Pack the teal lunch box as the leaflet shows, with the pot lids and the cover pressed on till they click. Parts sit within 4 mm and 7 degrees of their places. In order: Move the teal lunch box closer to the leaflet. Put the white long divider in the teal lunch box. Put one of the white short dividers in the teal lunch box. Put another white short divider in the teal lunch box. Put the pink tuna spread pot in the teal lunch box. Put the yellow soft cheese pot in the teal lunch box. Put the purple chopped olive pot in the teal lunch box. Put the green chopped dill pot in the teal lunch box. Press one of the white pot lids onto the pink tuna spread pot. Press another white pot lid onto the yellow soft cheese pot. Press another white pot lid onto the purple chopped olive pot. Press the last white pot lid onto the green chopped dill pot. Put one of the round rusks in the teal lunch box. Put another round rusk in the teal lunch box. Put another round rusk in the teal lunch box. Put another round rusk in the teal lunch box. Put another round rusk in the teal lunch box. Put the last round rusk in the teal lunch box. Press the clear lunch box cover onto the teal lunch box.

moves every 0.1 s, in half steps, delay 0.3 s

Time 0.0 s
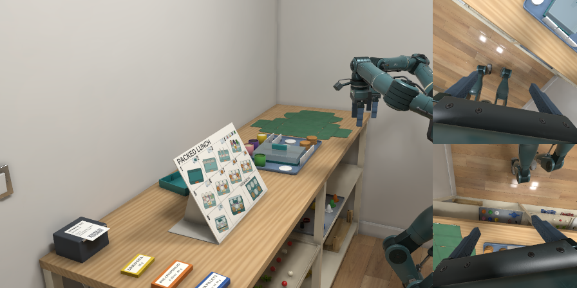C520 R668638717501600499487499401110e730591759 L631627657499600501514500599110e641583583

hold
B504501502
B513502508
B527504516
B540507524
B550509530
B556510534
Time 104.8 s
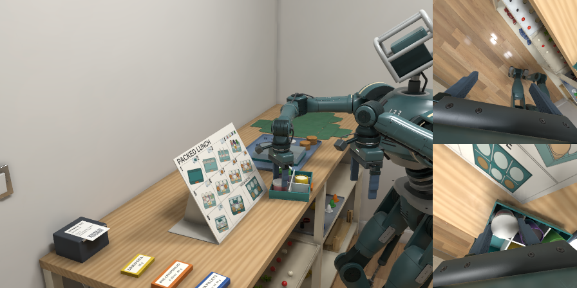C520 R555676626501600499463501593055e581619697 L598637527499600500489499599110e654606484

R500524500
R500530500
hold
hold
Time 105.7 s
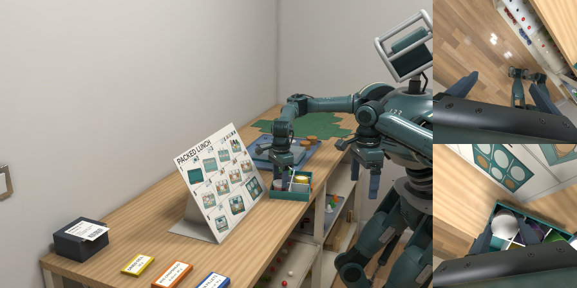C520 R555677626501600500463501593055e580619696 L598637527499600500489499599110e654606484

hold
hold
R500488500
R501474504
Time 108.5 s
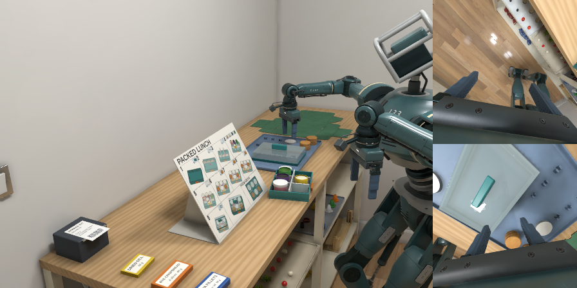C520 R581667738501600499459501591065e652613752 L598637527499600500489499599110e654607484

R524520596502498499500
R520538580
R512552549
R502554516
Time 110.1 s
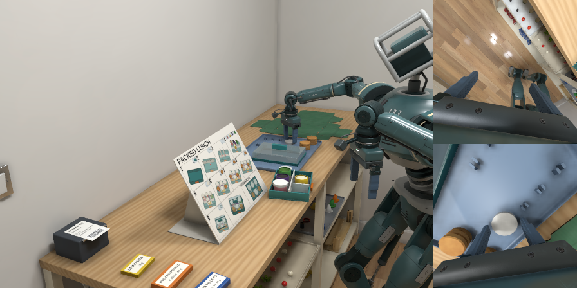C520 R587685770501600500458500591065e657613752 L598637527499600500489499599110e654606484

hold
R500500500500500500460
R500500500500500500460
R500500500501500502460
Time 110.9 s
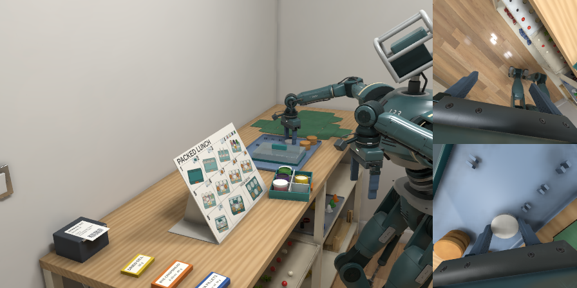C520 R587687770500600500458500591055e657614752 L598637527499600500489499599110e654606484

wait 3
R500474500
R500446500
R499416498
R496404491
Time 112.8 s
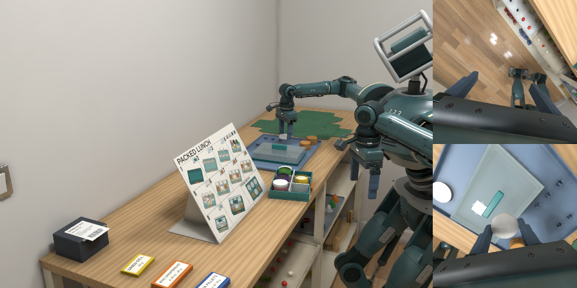C520 R574666729497600499458500591055e646614751 L598637527499600500489500599110e654606484

R473498390
R481502387499500503500
R489500387498500505500
R498500387
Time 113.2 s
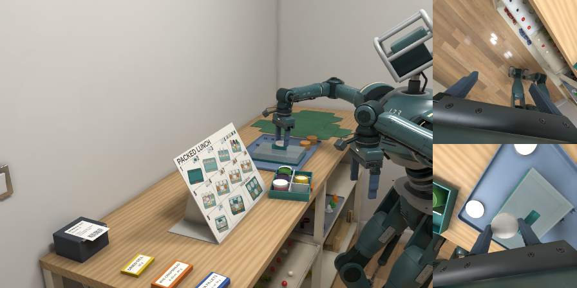C520 R567666703495600497458501591055e630614748 L598636527499600500489500599110e654606484

R509500389497500503500e431498458
R520500390497500503500e437494453
R532498392497500503500e438496451
R542500396497500503500e441500445
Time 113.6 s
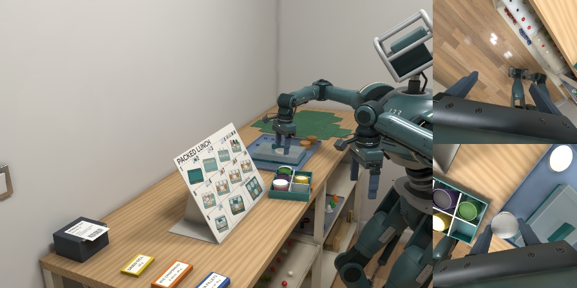C520 R564666682493600497458500591055e614614740 L598637527499600500489500599110e654606484

R549500398497498503500e441500441
R547502403e444496436
R539512423498500501500
R525522448498500501500
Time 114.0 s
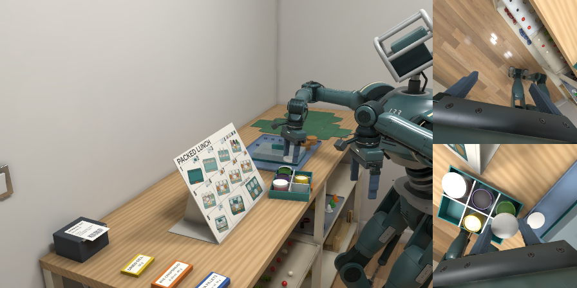C520 R571666656491599495458500591055e600613729 L598637527499600500489500599110e654606484

R513516473
hold
hold
hold
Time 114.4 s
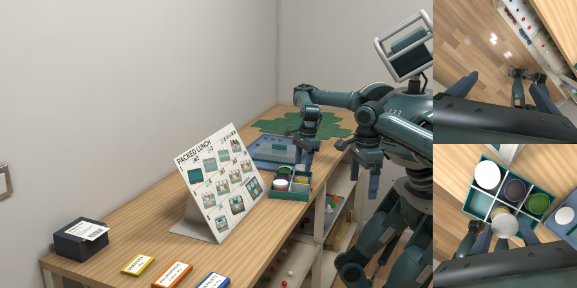C520 R579668640490599495458501591055e590614717 L598637527499600500489499599110e654606484

R496510500
R490520497501500497500
R490524497
R493520498
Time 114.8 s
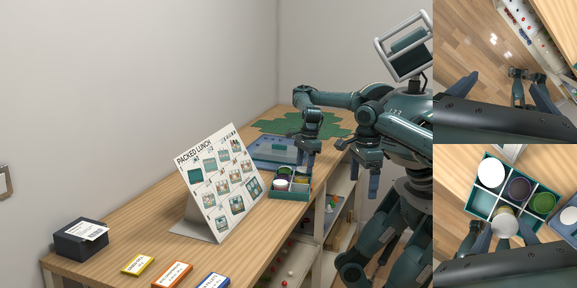C520 R580669639490599494458501591055e590614717 L598637527499600500489499599110e654606484

R497516499
R499510498
R497506499
R496504500
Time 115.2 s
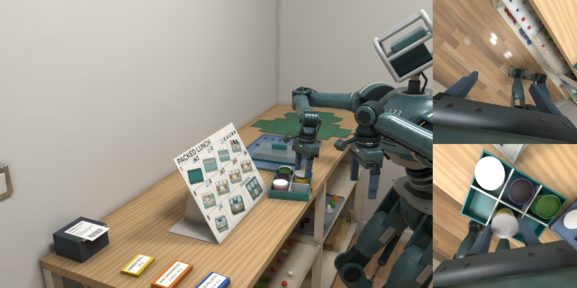C520 R578673638491599495458501591055e589617716 L598637527499600500489499599110e654606484

R496504500504500494500
R497506499506500487500
R500506500507500485500
R502506499506500487500
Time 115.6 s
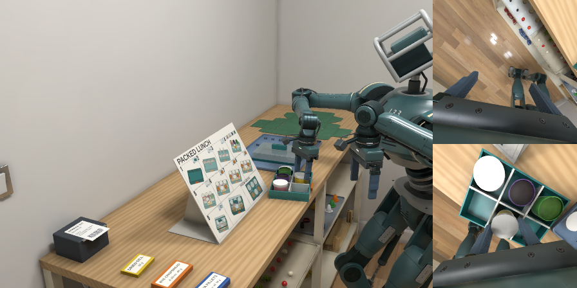C520 R578675638491599494458501591055e589618715 L598637527499600500489499599110e654606484

R502506499503500492500
R500508500
R500512500
R500518500
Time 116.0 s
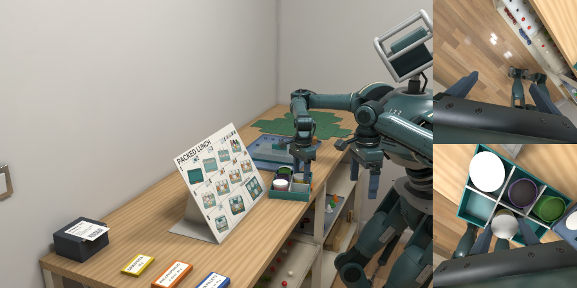C520 R577676638501600499458501591055e587618712 L598637527499600500489499599110e654606484

R500524500
R500530500
hold
hold
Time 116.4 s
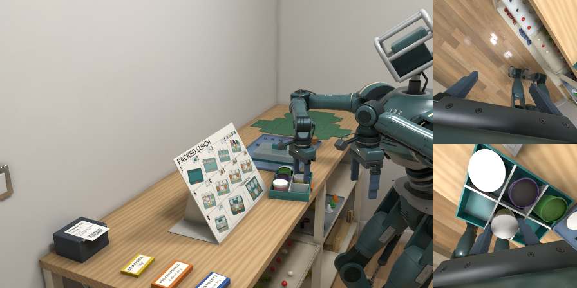C520 R577677638502600500458501591055e587618712 L598636527499600500489499599110e654606484

R502514499
R502502499501500497510
R502500499
R500498500
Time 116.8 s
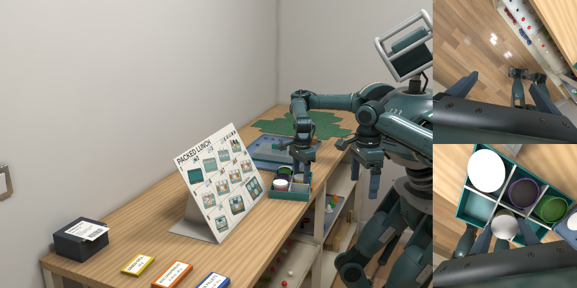C520 R577677638501600500458501591055e587619712 L598637527499600500489499599110e654606484

hold
hold
hold
R500488500
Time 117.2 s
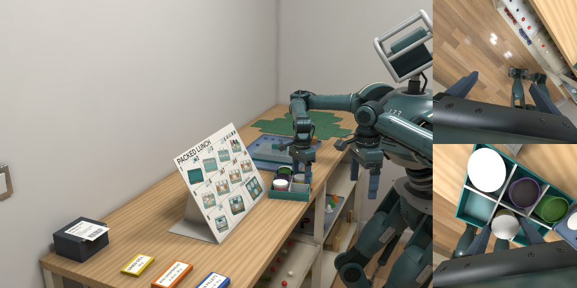C520 R577677637502600500458501591065e587619711 L598637527499600500489499599110e654606484

R500476504
R497466525498494501500
R491466550500486500500
R486476576500480500500
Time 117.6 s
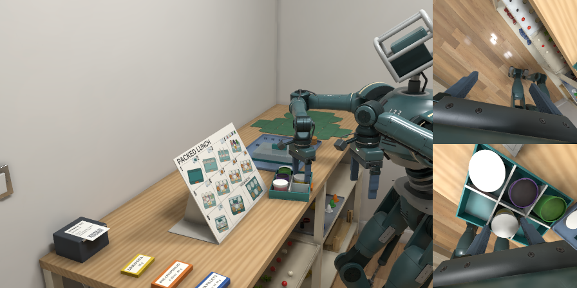C520 R577675638502600500458501591065e587618711 L598636527499600500489499599110e654606484

R483492590501476502500
R482500594501476502500e559492570
R484502594502476499500
R482500594502474499500
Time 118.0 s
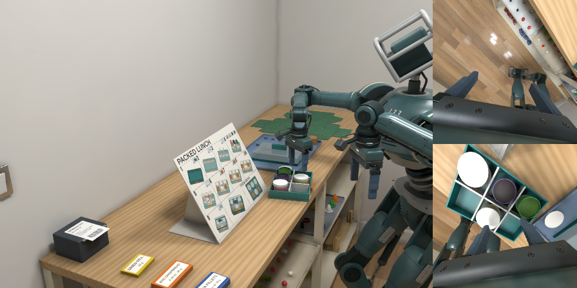C520 R575670650502600500448501585065e592615720 L598637527499600501489499599110e654606484

R483502596500474500500
R484514587501476502500
R488528575503480501500
R494538545502488499500
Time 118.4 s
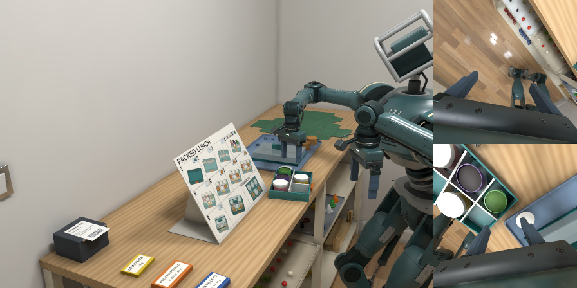C520 R571670670501600500433501574065e605614734 L598637527499600501489499599110e654606484

R496542517
R499528503
hold
hold
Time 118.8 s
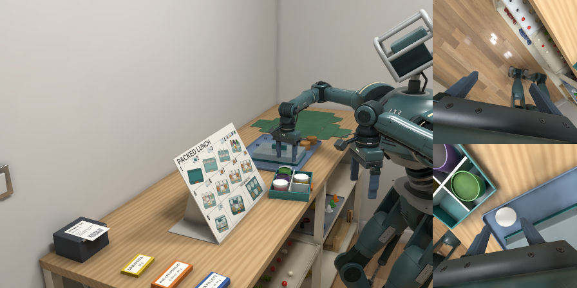C520 R569676683500600500424500565065e615616741 L598637527499600500489499599110e654606484

hold
R500500500
R498510501
R498530501
R498542501
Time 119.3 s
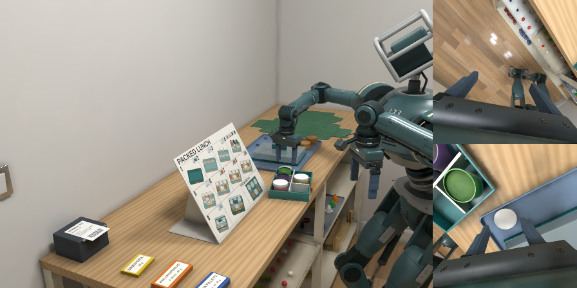C520 R569678683500600500425500566065e615617741 L598637527499600500489499599110e654606484

R498540501
R500526500
R500512500
hold
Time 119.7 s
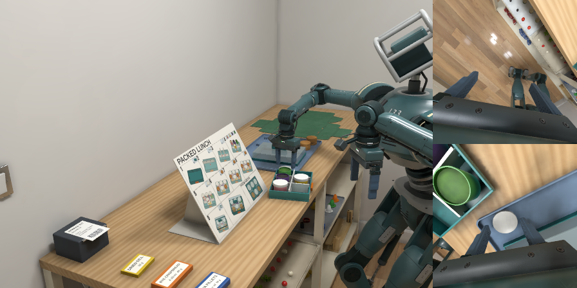C520 R569684683500600500425500566065e615619741 L598637527499600500489499599110e654606484

hold
R500498500500500500460
R500498500500500500460
R500500500500500500460
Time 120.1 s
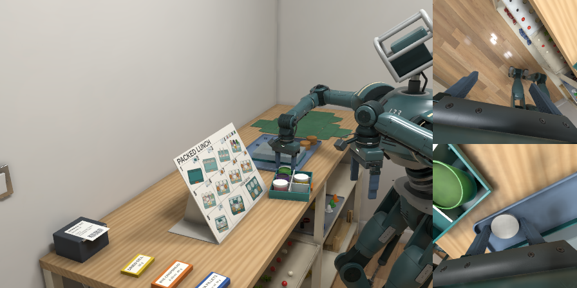C520 R569687683500600500425500566065e615620740 L598637527499600500489499599110e654606484

R500500500500500500490
R500500500500500500490
R500500500500500500490
hold
